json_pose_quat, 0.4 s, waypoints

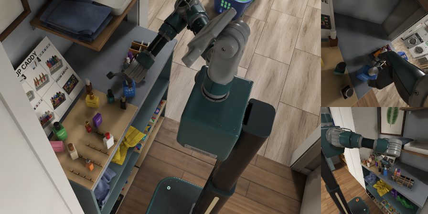R 439 -257 104, 0 0 -100, 57 -82 0, 50, tips 14 14 124, 24 79 125, 6 80 125, -10 40 66, -21 39 59. Base. Camera 42 571 1321, 15 -52 -84, -93 -36 6
{"arm": {"position": [0.439, -0.257, 0.104], "rotation": [0.001, -0.954, -0.299, 0.001], "gripper": 0.050, "thumb": [0.014, 0.014, 0.124], "index": [0.024, 0.079, 0.125], "middle": [0.006, 0.080, 0.125], "ring": [-0.010, 0.040, 0.066], "little": [-0.021, 0.039, 0.059]}, "base": [0.000, 0.000, 0.000]}

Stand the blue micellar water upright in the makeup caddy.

{"arm": {"position": [0.438, -0.258, 0.082], "rotation": [-0.001, -0.953, -0.302, 0.000], "gripper": 0.051, "thumb": [0.015, 0.014, 0.124]}}
